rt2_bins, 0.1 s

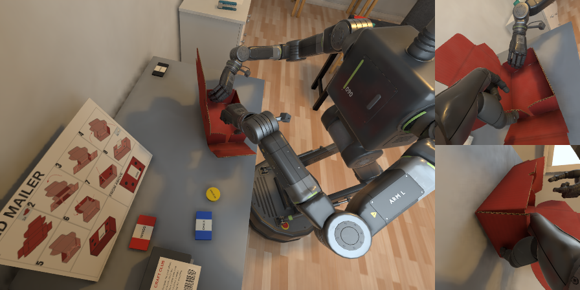R 461 -316 797, 71 4 -71, -2 100 3, 7, tips 16 37 123, 20 59 124, 4 58 125, -12 58 121, -27 58 109. L 442 -68 908, 4 -22 -97, -18 96 -22, 26, tips 15 -18 124, 15 -75 125, 7 -44 74, -10 -40 66, -21 -39 60. Base. Camera 651 392 1503, -19 -53 -83, -98 19 10

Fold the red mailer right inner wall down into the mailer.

0 128 128 128 128 128 128 255 128 128 128 128 128 128 128 128 128 128 128 128 128 128 128 128 128 128 128 128 128 186 128 128 128 128 128 128 128 128 128 128 128 128 128 128 128 128 128 128
